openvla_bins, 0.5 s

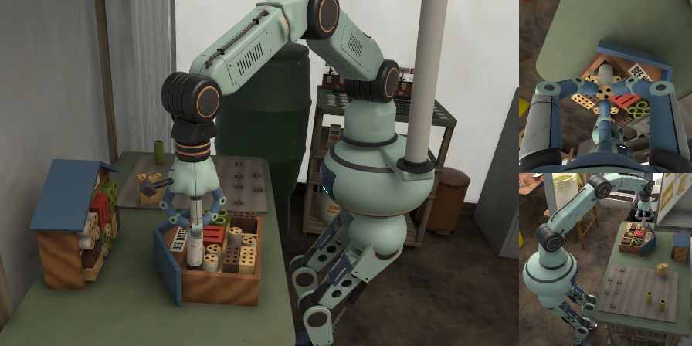R -121 105 763, -5 90 43, -22 -43 87, 23, tips 0 -20 133, 17 9 133, -17 9 133. Base. Camera 581, 7 -90 -43

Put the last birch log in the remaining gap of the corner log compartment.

128 137 133 128 128 128 14 128 128 128 128 128 128 128 128 128 128 128 128
